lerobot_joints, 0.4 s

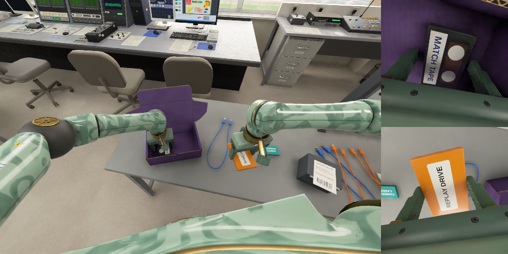R joints 72 64 -89 136 100 -101 104, 309 -248 163, -1 0 -100, 0 100 0, 72. L joints 77 8 -113 67 102 -72 83, 482 52 18, 0 1 -100, 2 100 1, 88. Torso joints 378. Base. Head -11 53. Camera 125 -15 627, 59 -12 -80, -20 -98 0
{"right_j1.pos": 71.7, "right_j2.pos": 64.4, "right_j3.pos": -88.8, "right_j4.pos": 136.0, "right_j5.pos": 100.2, "right_j6.pos": -101.1, "right_j7.pos": 103.9, "right_grip.pos": 65, "left_j1.pos": 77.3, "left_j2.pos": 8.4, "left_j3.pos": -112.5, "left_j4.pos": 66.7, "left_j5.pos": 101.7, "left_j6.pos": -71.8, "left_j7.pos": 82.9, "left_grip.pos": 80, "t1.pos": 378.1, "forward.pos": 0.0, "left.pos": 0.0, "turn_left.pos": 0.0, "pan.pos": -11.5, "tilt.pos": 52.7}

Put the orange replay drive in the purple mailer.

{"right_j1.pos": 74.9, "right_j2.pos": 56.3, "right_j3.pos": -88.7, "right_j4.pos": 130.9, "right_j5.pos": 104.3, "right_j6.pos": -104.0, "right_j7.pos": 107.8, "right_grip.pos": 62, "left_j1.pos": 82.7, "left_j2.pos": 10.9, "left_j3.pos": -112.1, "left_j4.pos": 74.1, "left_j5.pos": 104.9, "left_j6.pos": -75.3, "left_j7.pos": 87.0, "left_grip.pos": 80, "t1.pos": 378.8, "forward.pos": 0.0, "left.pos": 0.0, "turn_left.pos": 0.0, "pan.pos": -11.4, "tilt.pos": 52.7}
